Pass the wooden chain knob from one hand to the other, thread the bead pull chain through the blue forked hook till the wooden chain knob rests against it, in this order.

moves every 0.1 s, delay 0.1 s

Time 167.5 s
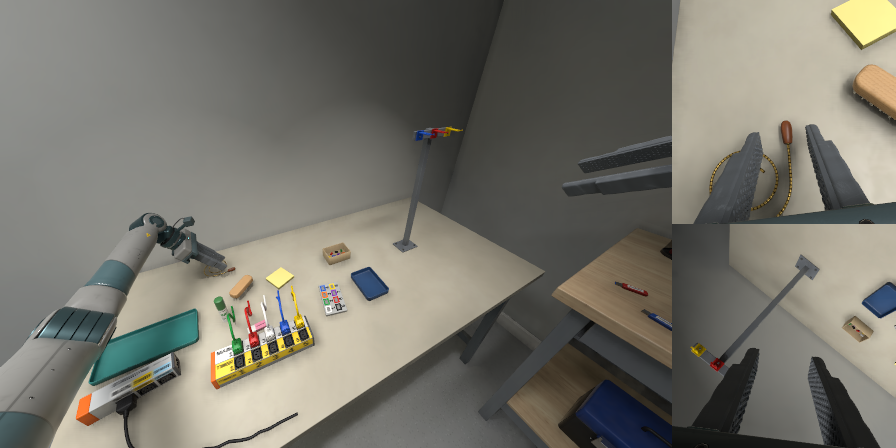C534 R605541342475556579432548445050e663570259 L393653408550582529550500414044e378605306 E500533

L512513504
L511516504501501500497
L508518502
R500499498 L505517501500501500497
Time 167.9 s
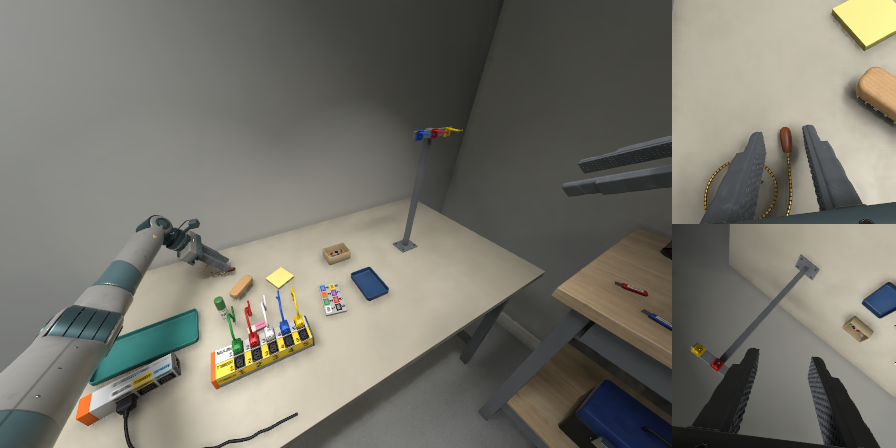C534 R605541342475556579432548445050e663570259 L396658410550582528549500413038e381607307 E500533

L502513500
L501508499500500500497
L501504499
hold
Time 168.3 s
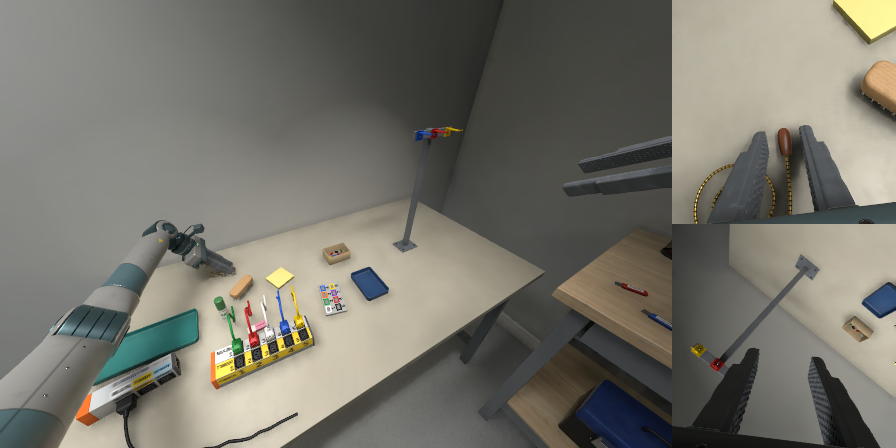C534 R605541342475556579432548444050e663570258 L397662410550582528549500413032e382607308 E500533

hold
L500499499500500500497
hold
L500499499500500500497
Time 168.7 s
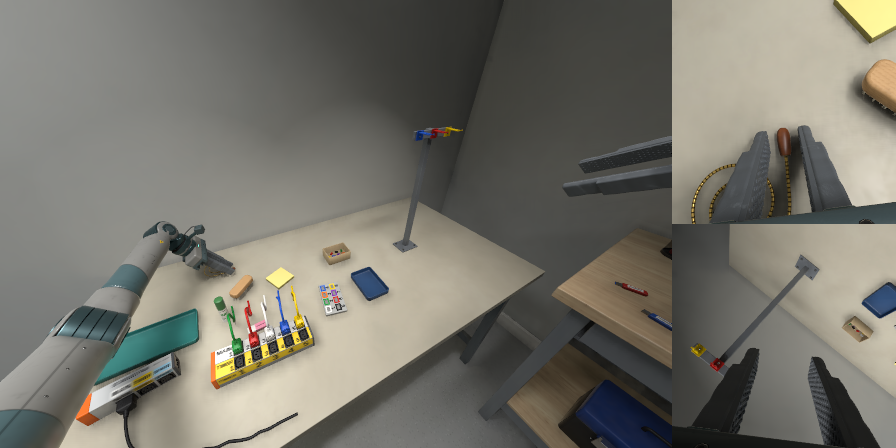C534 R605541342475556579432548445050e663570258 L397663410550582528549500413029e382608308 E500533

hold
L500499499500500500497
hold
L500499499500500500497
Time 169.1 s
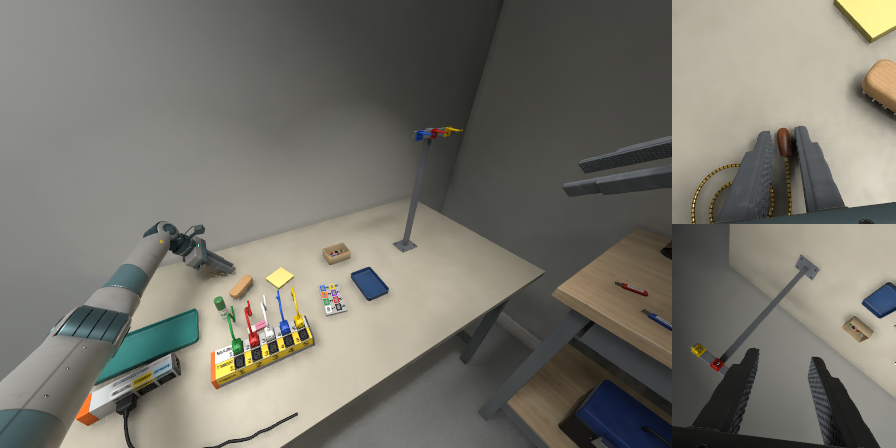C534 R605541342475556579432548445050e663570258 L397663410550582528549500413023e382607308 E500533

hold
L500499498500500500497
hold
L500499498500500500497
